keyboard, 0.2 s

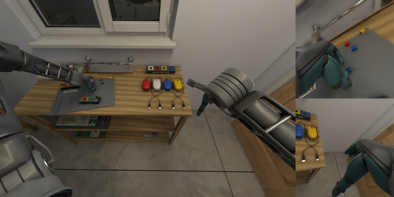R 244 389 267, 0 100 0, 66 0 76, 96, tips 15 -12 123, 21 106 124, 4 106 125, -13 107 122. L -394 598 552, 1 100 0, 14 -1 -99, 13, tips 17 -27 106, 18 -67 108, 7 -43 74, -10 -41 66. Camera 625, 0 80 61, 100 0 0

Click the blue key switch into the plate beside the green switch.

L> f10
